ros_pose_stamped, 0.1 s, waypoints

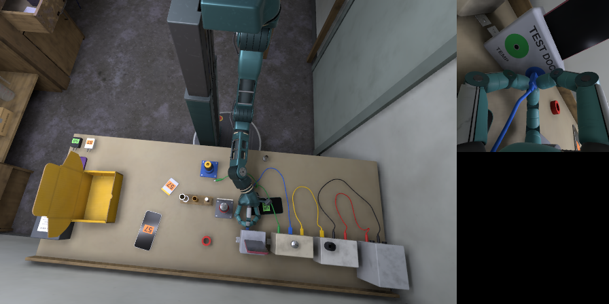R 149 -599 41, 2 -98 -21, -86 -12 49, 7, tips 0 -13 135, 12 7 136, -7 4 135. Base. Camera 55 -591 1072, -2 30 -95, 99 11 1
pose: {position: {x: 0.1487, y: -0.5995, z: 0.0414}, orientation: {x: 0.678, y: -0.381, z: 0.319, w: 0.542}}
gripper: {position: 0.0067}
thumb: {thumb_x: 0.0000, thumb_y: -0.0132, thumb_z: 0.1352}
index: {index_x: 0.0123, index_y: 0.0071, index_z: 0.1360}
middle: {middle_x: -0.0066, middle_y: 0.0038, middle_z: 0.1351}
base: {forward: 0.0000, left: 0.0000, turn_left: 0.000}

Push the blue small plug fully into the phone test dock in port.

pose: {position: {x: 0.1439, y: -0.6101, z: 0.0374}, orientation: {x: 0.674, y: -0.382, z: 0.321, w: 0.545}}
gripper: {position: 0.0000}
thumb: {thumb_x: 0.0000, thumb_y: 0.0012, thumb_z: 0.1232}
index: {index_x: -0.0120, index_y: -0.0061, index_z: 0.1132}
middle: {middle_x: 0.0124, middle_y: -0.0052, middle_z: 0.1171}
